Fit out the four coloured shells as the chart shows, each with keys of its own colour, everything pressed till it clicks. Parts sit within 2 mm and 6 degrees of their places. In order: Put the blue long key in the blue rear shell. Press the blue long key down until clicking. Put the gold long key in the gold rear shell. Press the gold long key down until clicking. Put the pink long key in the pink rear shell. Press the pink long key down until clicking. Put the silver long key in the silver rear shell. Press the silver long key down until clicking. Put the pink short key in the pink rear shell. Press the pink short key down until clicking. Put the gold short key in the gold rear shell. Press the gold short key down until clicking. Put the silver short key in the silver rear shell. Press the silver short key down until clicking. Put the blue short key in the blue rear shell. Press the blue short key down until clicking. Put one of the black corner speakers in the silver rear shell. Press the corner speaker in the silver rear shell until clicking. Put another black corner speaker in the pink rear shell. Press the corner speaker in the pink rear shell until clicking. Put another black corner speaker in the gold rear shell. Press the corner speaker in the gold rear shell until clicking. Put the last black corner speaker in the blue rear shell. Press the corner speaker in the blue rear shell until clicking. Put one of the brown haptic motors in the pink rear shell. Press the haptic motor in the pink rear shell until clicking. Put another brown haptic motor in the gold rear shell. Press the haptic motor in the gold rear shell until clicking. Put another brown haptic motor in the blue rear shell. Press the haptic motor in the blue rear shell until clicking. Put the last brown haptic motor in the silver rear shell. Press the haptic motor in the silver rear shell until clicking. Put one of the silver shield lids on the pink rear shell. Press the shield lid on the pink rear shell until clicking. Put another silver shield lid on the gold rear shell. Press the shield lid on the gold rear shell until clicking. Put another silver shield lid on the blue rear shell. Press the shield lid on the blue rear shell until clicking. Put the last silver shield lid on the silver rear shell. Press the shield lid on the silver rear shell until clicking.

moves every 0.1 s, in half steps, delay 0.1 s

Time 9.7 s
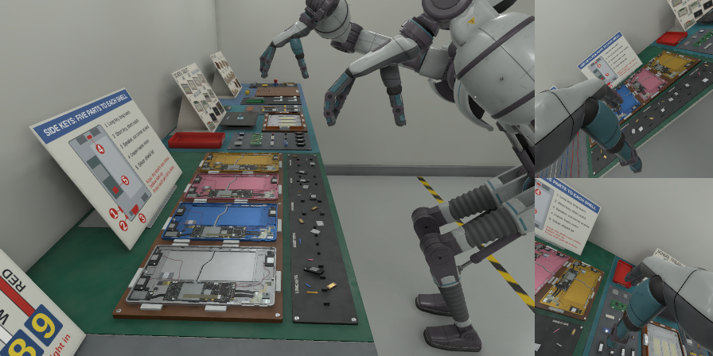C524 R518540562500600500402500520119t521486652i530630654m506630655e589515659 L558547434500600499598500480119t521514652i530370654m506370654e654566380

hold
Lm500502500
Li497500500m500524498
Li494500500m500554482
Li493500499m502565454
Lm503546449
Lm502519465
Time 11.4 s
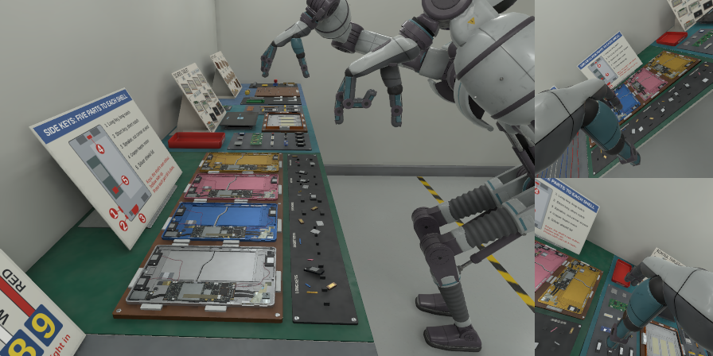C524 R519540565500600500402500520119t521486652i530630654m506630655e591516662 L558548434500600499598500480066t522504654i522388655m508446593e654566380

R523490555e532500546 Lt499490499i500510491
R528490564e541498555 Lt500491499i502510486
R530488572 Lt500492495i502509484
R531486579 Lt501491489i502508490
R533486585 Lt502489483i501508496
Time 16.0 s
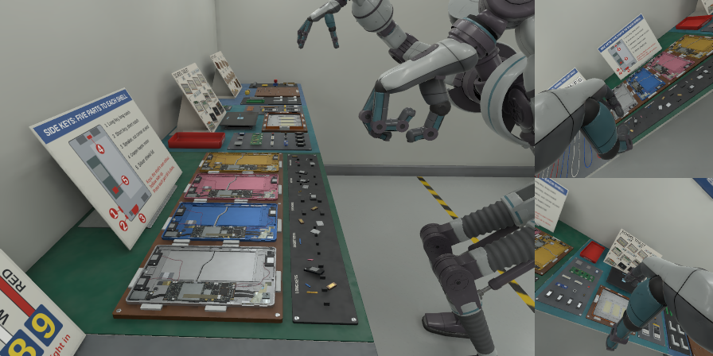C524 R556521632501600500401501514119t521486652i530630654m506630655e663530681 L561547388500600499599500486009t524463633i526421635m509446593e659566342

B497538508
B496536507
B496534507
B497531507
B498528506
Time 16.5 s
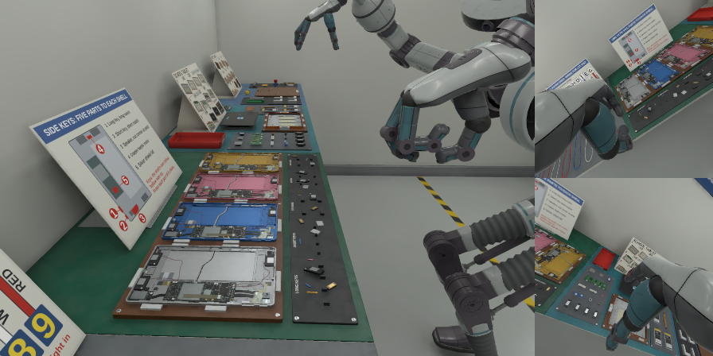C524 R551521609501600500401501512119t521486652i530630654m506630655e657530660 L564548365500600500599500488009t524463633i526421635m509446593e663566321

B498525505
B498521504
B498517503
B499512502
B499508502
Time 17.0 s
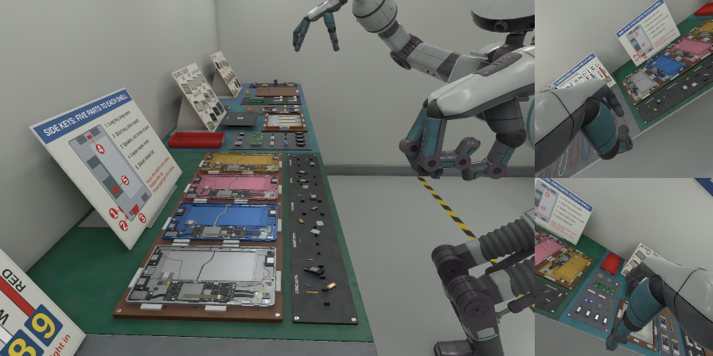C524 R549521595501600500401501510119t521486652i530630654m506630655e654530647 L565548352500600500599500490009t524463633i526421635m509446593e666566308

hold
hold
hold
E493500
E470499
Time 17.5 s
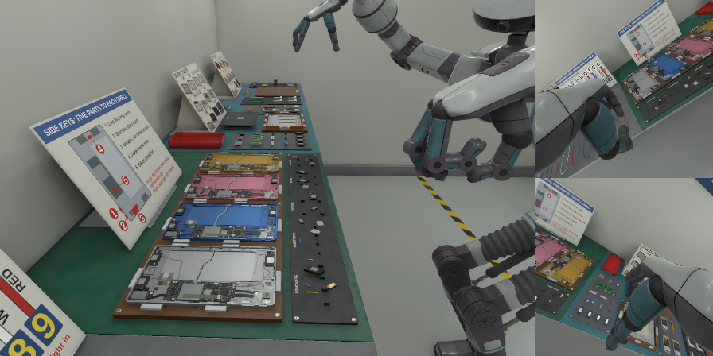C524 R549521594501600500400501510119t521486652i530630654m506630655e653530645 L566547350500600499600500490009t524463633i526421635m509446593e666566306

E438499
E409498
E395498
E403498
E431498
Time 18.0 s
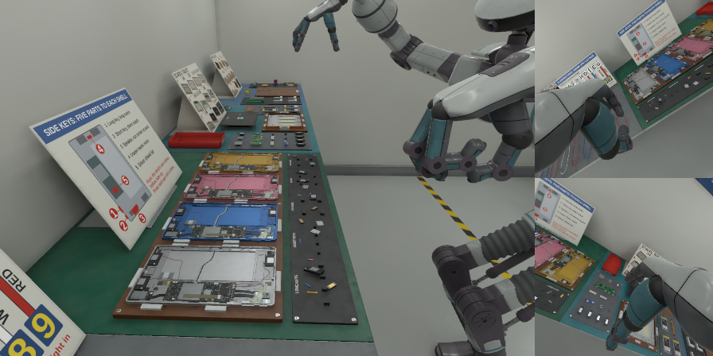C524 R549521594501600500400501510119t521486652i530630654m506630655e653530645 L566547350500600499600500490009t524463633i526421635m509446593e666566306

hold
hold
hold
hold
hold
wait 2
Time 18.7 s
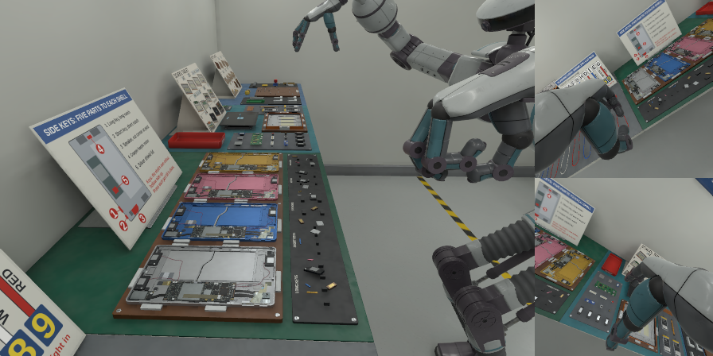C524 R549521594501600500400501510119t521486652i530630654m506630655e653530645 L566547350500600499600500490009t524463633i526421635m509446593e666566306

hold
L498502500
L498504502
L496506504502498500500
L494508504e494506502
L492510506502498498500e490508502
L490512508502496498500e490508502
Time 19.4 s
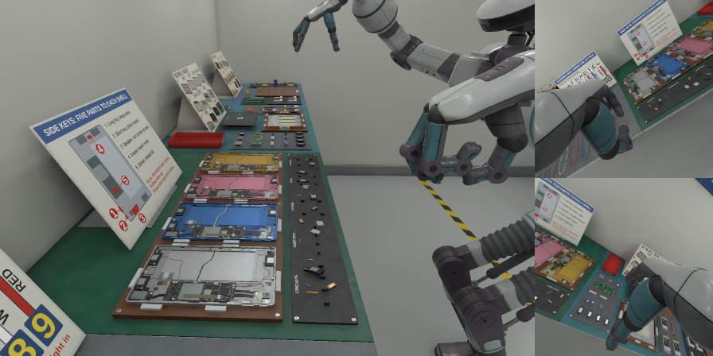C524 R549521594501600500400501510119t521486652i530630654m506630655e653530645 L565549351500600500600500491009t524463633i526421635m509446593e666567306

L488514508502496498500e490506502
L486518510502496498500e490510502
L484518512504496498500e490510502
L482520514504496498500e484512504
L482522516504496498500e484514504
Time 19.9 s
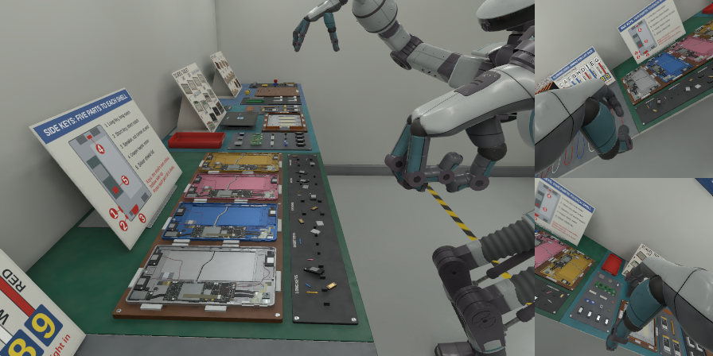C524 R549521594501600500400501510119t521486652i530630654m506630655e653530645 L561553354502600503600498495009t524463633i526421635m509446593e663568307

L480524518504494498500e484512504
L480524520502494498500e484512504
L477526521502494500500e480514506
L477526525504494500500e480514506
L475528527504494498500e478514505
